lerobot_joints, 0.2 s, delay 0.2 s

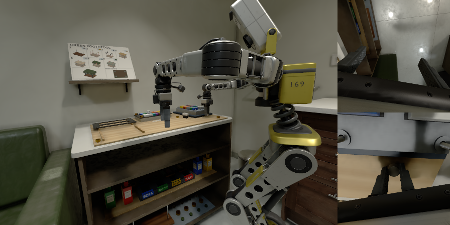R joints 71 63 -79 108 -100 87 55, 416 -290 835, 0 0 -100, -18 -98 0, 23. L joints 100 74 -97 107 -86 92 -107, 403 364 926, 0 0 -100, -65 76 0, 110. Torso joints 355. Base. Camera 68 889 1075, 51 -84 -18, -86 -51 -4
{"right_j1.pos": 70.7, "right_j2.pos": 62.6, "right_j3.pos": -78.5, "right_j4.pos": 107.7, "right_j5.pos": -100.0, "right_j6.pos": 87.2, "right_j7.pos": 54.6, "right_grip.pos": 20, "left_j1.pos": 100.5, "left_j2.pos": 73.9, "left_j3.pos": -97.3, "left_j4.pos": 106.7, "left_j5.pos": -86.4, "left_j6.pos": 91.8, "left_j7.pos": -106.7, "left_grip.pos": 100, "t1.pos": 355.3, "forward.pos": 0.0, "left.pos": 0.0, "turn_left.pos": 0.0}

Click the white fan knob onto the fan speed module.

{"right_j1.pos": 78.5, "right_j2.pos": 58.8, "right_j3.pos": -73.9, "right_j4.pos": 100.0, "right_j5.pos": -94.8, "right_j6.pos": 97.0, "right_j7.pos": 56.1, "right_grip.pos": 0, "left_j1.pos": 100.5, "left_j2.pos": 73.9, "left_j3.pos": -97.3, "left_j4.pos": 106.7, "left_j5.pos": -86.4, "left_j6.pos": 91.8, "left_j7.pos": -106.7, "left_grip.pos": 100, "t1.pos": 355.2, "forward.pos": 0.0, "left.pos": 0.0, "turn_left.pos": 0.0}
